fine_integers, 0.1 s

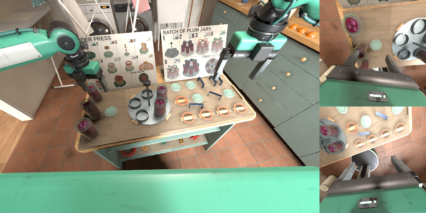R 434 -251 296, 0 0 -100, 0 -100 0, 110. L 509 272 174, 0 -1 -100, -9 -100 1, 82. Camera 129 -2 540, 60 -1 -80, -2 -100 0
43358,-25075,29594,-31404,2,37,11000,50876,27219,17419,31327,-1392,47,8231

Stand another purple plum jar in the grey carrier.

43354,-25074,29594,-31411,2,19,11000,48839,31257,15775,31356,-1377,11,8231
